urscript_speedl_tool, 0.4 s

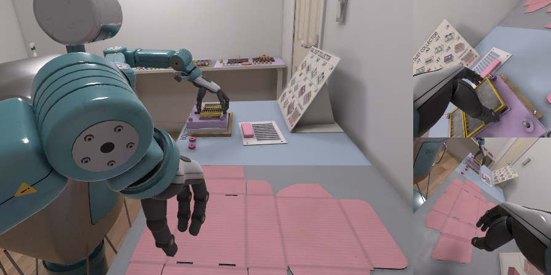R -49 252 287, 0 100 0, 45 0 89, 26, tips 15 26 124, 24 67 126, 6 67 125. L 0 334 1062, 1 100 -1, -99 1 11, 83, tips 15 1 125, 24 -98 126, 6 -96 125. Base. Camera 418, -2 39 92, 100 6 0

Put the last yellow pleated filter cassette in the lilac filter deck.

speedl(in_tool([0.000, 0.000, 0.000, 0.00, 0.00, 0.00]), a=5) # right
rq_move(185) # right
set_thumb([0.000, 0.000, 0.000]) # right
set_index([0.000, 0.000, 0.000]) # right
set_middle([0.000, 0.000, 0.000]) # right
speedl(in_tool([0.000, 0.003, 0.005, 0.00, -0.03, 0.00]), a=5) # left
rq_move(72) # left
set_thumb([0.000, 0.000, 0.000]) # left
set_index([0.000, 0.000, 0.000]) # left
set_middle([0.000, 0.000, 0.000]) # left
set_base([0.000, 0.000, 0.000])
